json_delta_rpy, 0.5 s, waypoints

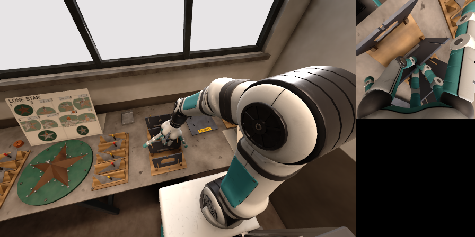R 393 152 127, 0 39 -92, 100 -1 0, 4, tips 0 -9 147, 111 -36 131, 7 8 149, -7 8 149, -112 -37 129. Base. Camera 16 169 750, 63 -15 -76, -23 -97 0

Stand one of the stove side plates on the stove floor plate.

{"arm": {"position": {"x": 0.0, "y": -0.3, "z": -0.1}, "rotation": {"roll": 0.1, "pitch": 0.1, "yaw": 0.4}, "grip": 0.09, "thumb": {"thumb_x": 0.0, "thumb_y": 24.4, "thumb_z": -19.4}, "index": {"index_x": -7.9, "index_y": 3.1, "index_z": 6.9}, "middle": {"middle_x": -15.3, "middle_y": -20.8, "middle_z": -19.4}, "ring": {"ring_x": 15.5, "ring_y": -20.8, "ring_z": -19.4}, "little": {"little_x": 7.8, "little_y": 2.7, "little_z": 6.7}}, "base": {"forward": 0.1, "left": -0.2, "turn_left": 0.0}}
